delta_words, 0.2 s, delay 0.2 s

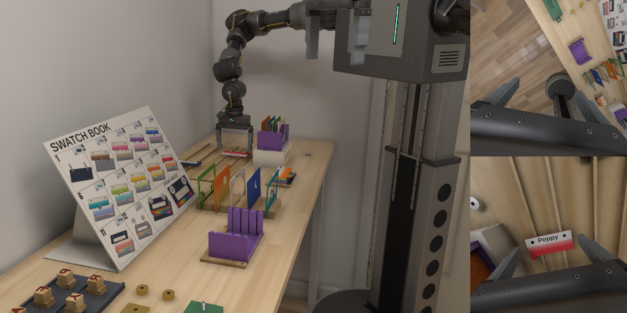R -3 446 1539, 0 100 0, -94 0 33, 110. L 166 54 746, 0 100 0, -44 0 90, 110. Base. Camera 494, 0 30 95, 100 0 0

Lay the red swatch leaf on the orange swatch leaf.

R down 22 near 1 L right 0 B500500500
